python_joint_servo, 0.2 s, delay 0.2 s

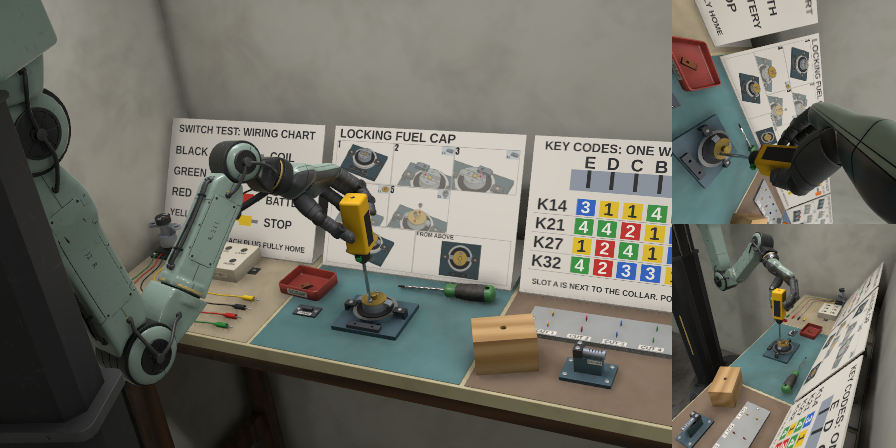R joints 30 5 127 -19 -81 -37, 476 -336 207, -14 -63 -76, 97 -23 1, 36, tips 18 28 149, 28 83 150, 6 83 150, -16 83 146. Torso joints 705. Camera -899 -640 949, 86 21 -46, 15 -98 -16
arm.servo_j([0.527, 0.085, 2.210, -0.324, -1.422, -0.642])
arm.gripper.move(0.036)
arm.move_thumb(0.018, 0.028, 0.149)
arm.move_index(0.028, 0.083, 0.150)
arm.move_middle(0.006, 0.083, 0.150)
arm.move_ring(-0.016, 0.083, 0.146)
torso.move(0.705)

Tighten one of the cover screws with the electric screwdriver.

arm.servo_j([0.532, 0.085, 2.195, -0.320, -1.419, -0.641])
arm.gripper.move(0.021)
arm.move_thumb(0.021, 0.063, 0.138)
arm.move_index(0.027, 0.064, 0.145)
arm.move_middle(0.005, 0.075, 0.146)
arm.move_ring(-0.016, 0.076, 0.144)
